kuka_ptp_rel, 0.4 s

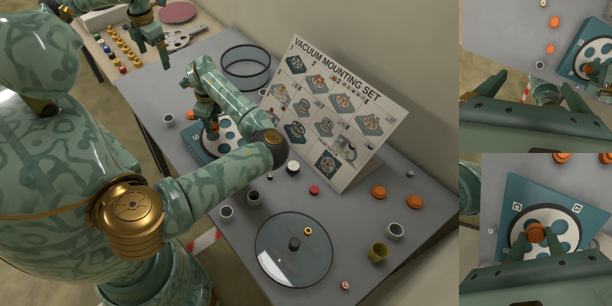R joints 87 12 -83 96 -142 118 -69, 447 3 103, 1 -1 -100, 92 38 0, 39. L joints 106 50 -76 115 151 -133 116, 431 222 263, 1 0 -100, 0 -100 0, 110. Torso joints 296. Base. Camera 60 -524 842, 38 45 -81, 71 -71 -6

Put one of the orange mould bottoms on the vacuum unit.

R: PTP_REL {A1 -0.41, A2 0.40, A3 -0.14, A4 0.80, A5 -0.25, A6 -0.16, A7 0.48}
R: GRIP(29.3)
